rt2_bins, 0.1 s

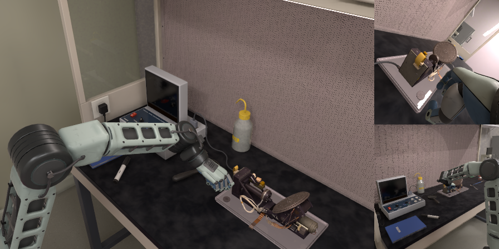R 779 -440 62, 8 -15 -98, 3 -99 16, 16, tips 14 19 91, 14 59 91, 5 37 61, -8 33 54, -18 34 48. Camera 63 -787 837, 69 46 -56, 56 -83 1

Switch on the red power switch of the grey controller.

0 127 130 130 125 129 131 204 128 128 128 128 128 128 128 128 128 128 128 128 128 128 128
